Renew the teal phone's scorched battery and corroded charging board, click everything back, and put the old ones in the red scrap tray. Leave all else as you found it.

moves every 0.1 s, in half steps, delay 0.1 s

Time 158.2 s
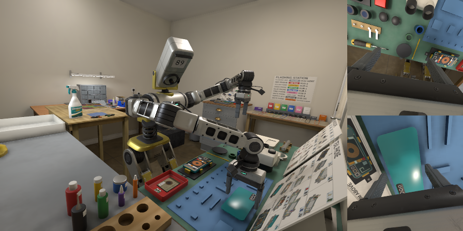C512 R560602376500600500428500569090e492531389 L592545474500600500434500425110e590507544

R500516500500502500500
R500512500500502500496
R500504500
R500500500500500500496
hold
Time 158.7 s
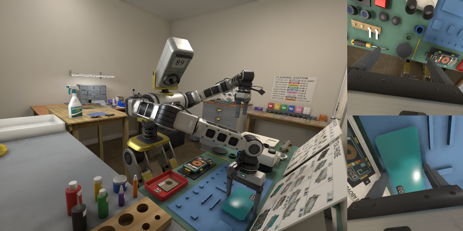C512 R561604376500600500428500570082e492532389 L592545474500600500434500425110e590507544

R499500502500500500496
hold
R500500500500500500496
hold
R500498500
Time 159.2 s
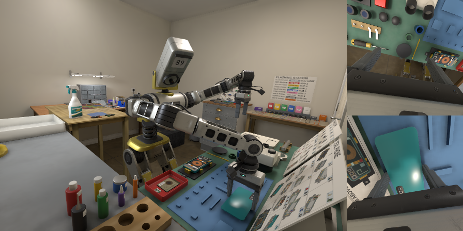C512 R560604376500600500428500570078e492532389 L592545474500600500434500425110e590507544

R500496500
R500492500
R500488500
R500490500
R500494500
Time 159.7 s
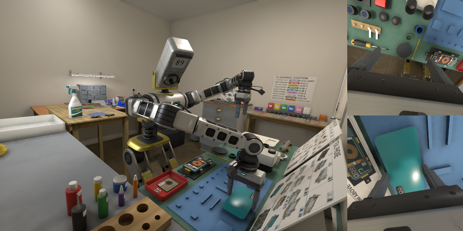C512 R560603376500600500428500570078e491531389 L592545474500600500434500425110e590507544

hold
hold
hold
R490484520e488476494
R478468543
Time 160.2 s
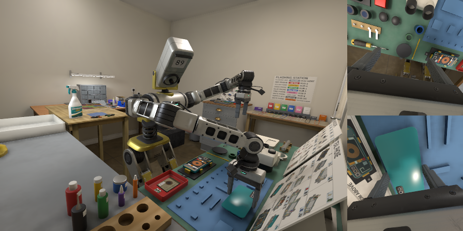C512 R560601378500600500428500570078e490529388 L592545474500600500434500425110e590507544

R466468566
R459480580502500501500
R457490588
R455498592
R454502594
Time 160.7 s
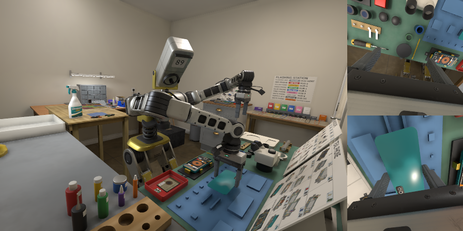C512 R549596399500600500428500570078e482520385 L592545474500600500434500425110e590507544

R455500592e492476503
R454500591503498504500
R454500591
R455500592
R457502588
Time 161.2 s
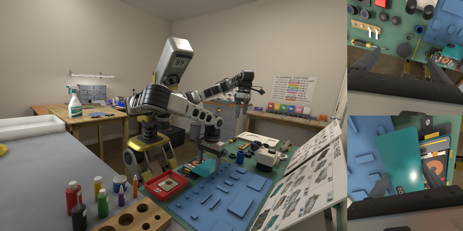C512 R537596424499600500428499569078e482515386 L592545474500600500434500425110e590507544

R465510572
R475516553
R486512527
hold
hold
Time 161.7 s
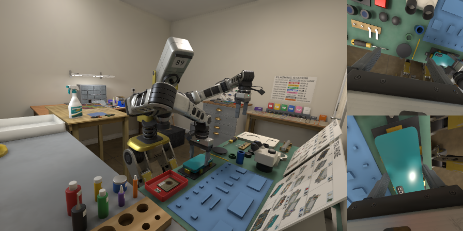C512 R531599436499600501428499569078e485515388 L592545474500600500434500425110e590507544

hold
R500506500
R501512498
R501508498502500501500
hold
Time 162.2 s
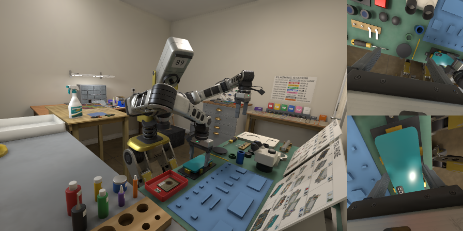C512 R531600436498600501428498569078e485516388 L592545474500600500434500425110e590507544

hold
R502502501500500500510
R502502501500500500507e504492505
R500500500e505492507
Re501498503
